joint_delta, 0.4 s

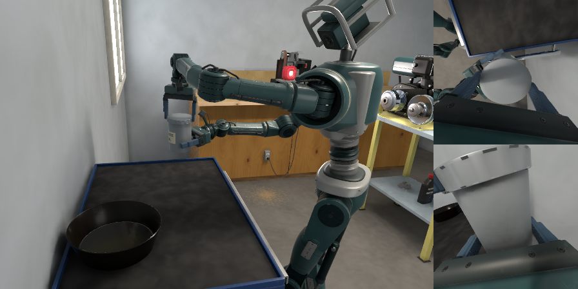R joints 43 -11 -49 57 -98 21 -57, 566 245 69, 42 90 -13, 90 -43 -1, 89. L joints 98 37 -89 74 -86 96 150, 561 238 171, 2 1 -100, 92 39 2, 98. Torso joints 489. Camera -179 1167 483, 49 -80 -34, -85 -53 3

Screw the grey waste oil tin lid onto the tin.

R500502498508497496497485 L500495498494503508499486
